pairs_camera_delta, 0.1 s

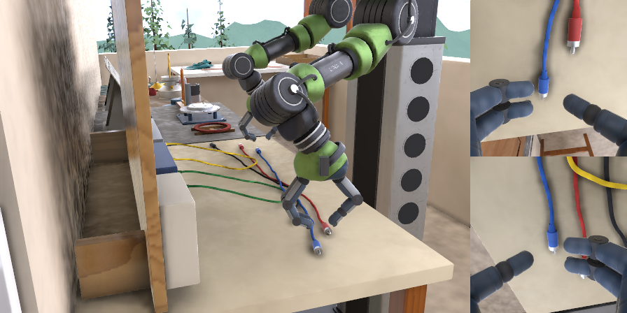R 77 -51 1341, 0 93 37, -99 4 -11, 29, tips 0 -24 129, 12 23 130, -12 23 131. L 150 122 778, 4 98 21, 100 -3 -3, 29, tips 0 23 130, 12 -23 130, -12 -22 131. Base. Camera 395, -3 -95 -30

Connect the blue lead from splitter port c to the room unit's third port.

R: position x=-4 y=+23 z=+7 rotation rx=+0.6 ry=-0.1 rz=-1.4 grip=-7 thumb thumb_x=+0 thumb_y=+4 thumb_z=-1 index index_x=+0 index_y=-3 index_z=+0 middle middle_x=+0 middle_y=-4 middle_z=-1 | L: position x=-3 y=+22 z=+6 rotation rx=+0.0 ry=-0.2 rz=-0.1 grip=-7 thumb thumb_x=+0 thumb_y=-4 thumb_z=-1 index index_x=+0 index_y=+3 index_z=+0 middle middle_x=+0 middle_y=+3 middle_z=+0 | base forward=+0 left=+0 turn_left=+0.0
